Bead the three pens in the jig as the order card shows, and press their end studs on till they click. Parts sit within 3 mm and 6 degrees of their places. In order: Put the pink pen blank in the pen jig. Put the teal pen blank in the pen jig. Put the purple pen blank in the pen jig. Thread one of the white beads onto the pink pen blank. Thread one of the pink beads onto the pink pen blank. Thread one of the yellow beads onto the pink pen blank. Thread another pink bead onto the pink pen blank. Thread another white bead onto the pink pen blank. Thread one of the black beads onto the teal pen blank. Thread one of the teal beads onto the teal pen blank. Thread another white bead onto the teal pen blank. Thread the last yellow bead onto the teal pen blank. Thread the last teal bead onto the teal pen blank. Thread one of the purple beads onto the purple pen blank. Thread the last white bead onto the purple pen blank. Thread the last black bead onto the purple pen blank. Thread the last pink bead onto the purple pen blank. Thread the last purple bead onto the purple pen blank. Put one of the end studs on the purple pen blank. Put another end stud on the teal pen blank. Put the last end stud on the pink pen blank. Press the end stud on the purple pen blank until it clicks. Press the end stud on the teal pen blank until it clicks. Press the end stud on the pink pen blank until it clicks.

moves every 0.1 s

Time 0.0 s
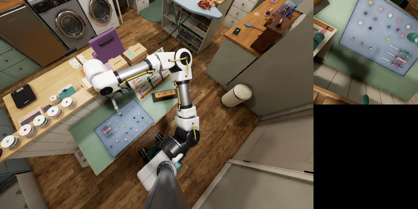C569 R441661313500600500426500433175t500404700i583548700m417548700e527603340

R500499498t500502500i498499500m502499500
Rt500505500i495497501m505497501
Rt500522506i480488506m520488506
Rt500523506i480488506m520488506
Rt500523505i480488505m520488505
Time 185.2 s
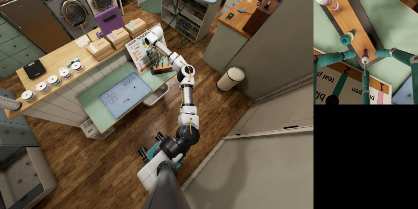C570 R499709434500600500427500431045t500471699i525514700m475515699e547648354

R500464497
R498453496e483478499
R492449490e485476498
R484454482
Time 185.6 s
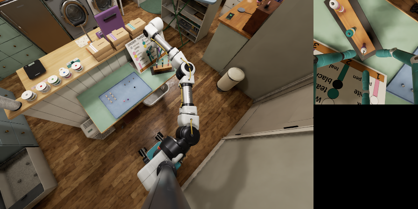C570 R497693432500600500427500431046t500471699i526515700m475515699e544641354

R473473472
R464494464
R461514461
R461525461e503513502
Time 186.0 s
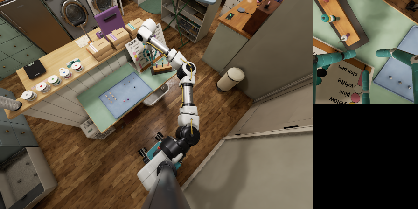C570 R484692420500600501427501431046t500471699i526515700m475515699e546641354

R462529462
R462530462
R463531462
R463531462
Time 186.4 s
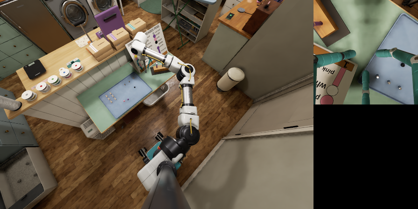C570 R472702408501600501427501431046t500471699i526515700m475515699e546646354

R463531462e490513501
R462530463e486512501
R462530463e482512501
R463530463
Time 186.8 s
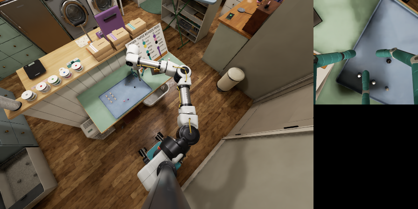C570 R457715393500600500427501431046t500471699i526515700m475515699e542650355

R464529464
R467527467
R474521474
R482514481
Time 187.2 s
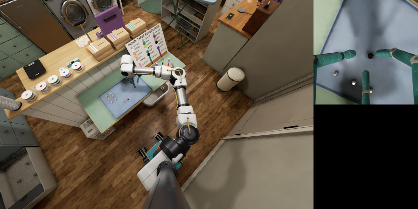C570 R446725382500600500427500431046t500471699i526515700m475515699e535655355

R490507489
hold
R499499498
hold
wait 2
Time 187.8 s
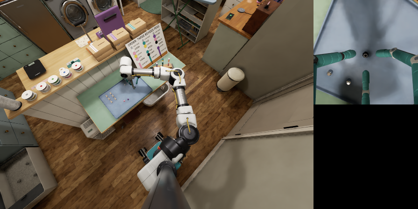C570 R445726381500600500427500431046t500471699i526515700m475515699e533656355

hold
R500499499
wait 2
R500505499t500505500i495497500m504497500
R501512499t500511500i490494500m509495500
R501517499t500503499i496498499m503498499
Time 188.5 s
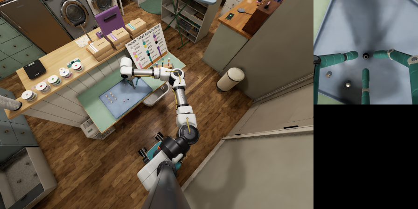C570 R445729381500600500427500431031t500478699i519511700m481511699e533657355

R500518499t500505499i493496498m507496499e501506499
R500514499t500503500i497498500m502499500
R500509499t500503501i498498501m502499501
Rt500498501i502501501m498501501
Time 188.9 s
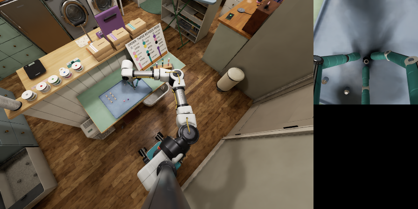C570 R445735381500600500427500431025t500481699i516509699m483510699e533659354

Rt500503499i495497499m506497499
Rt500506498i493496498m508495498
hold
Rt500504500i496498499m504497499
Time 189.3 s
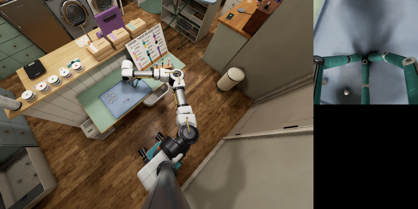C570 R445735381500600500427500431014t500485698i511506698m489506698e533659354

Rt500497502i505503502m495503502
Rt500497501i502501501m498501501
Rt500501499i495498499m505498499
Rt500504499i493496498m507496498
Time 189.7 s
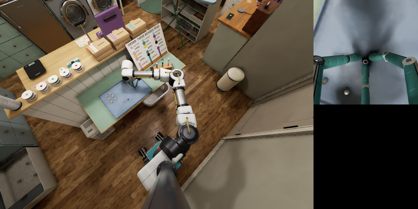C570 R445735381500600500427500431014t500484698i511506698m489506698e533659354

hold
hold
R500497498t500503499
R500495499
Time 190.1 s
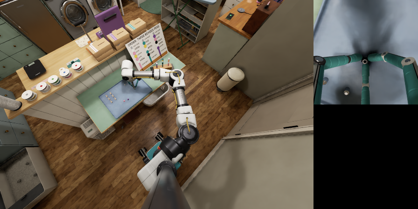C570 R445735381500600500427500431012t500485699i510506698m490506698e533659354

R501488499m505498499
R503480501i495498499
R509472507
R517467515
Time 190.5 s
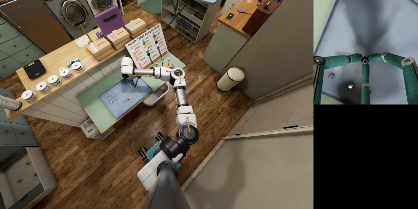C570 R447727383500600500427500431012t500486698i510506699m490506699e534657355

R526466524
R532466530
R535466533e517485500
R536466534
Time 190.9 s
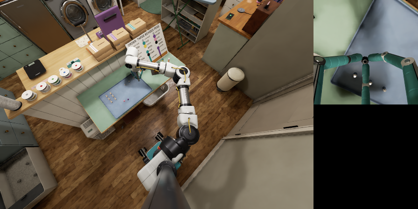C570 R456717393500600500427500431012t500486698i510506699m490506699e541652355

R535466534
R535467533
R535467533
R536466533
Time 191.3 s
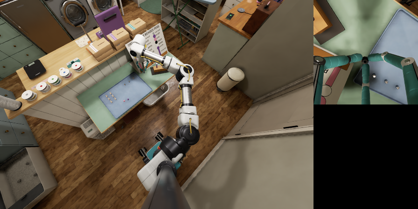C570 R469705406500600500427499431012t500486698i510506699m490506699e545647355

R536467533
R536467533e497484499
R536470534e494484498
R537473535e489485498
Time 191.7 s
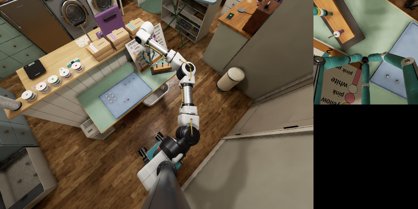C570 R482693419499600500427499431012t500486698i510506699m490506699e546641354

R537482534
R534489532
R528495525
R520498517
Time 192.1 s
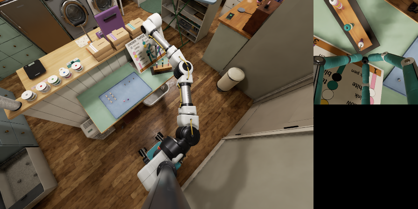C570 R496689432499600499427499431012t500486698i510506699m490506699e540638353

R511499508
hold
R501499498
hold
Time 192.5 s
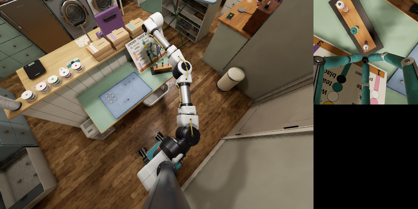C570 R497689434500600500427500431012t500486698i510506699m490506699e539638353

hold
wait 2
R500499496
hold
hold
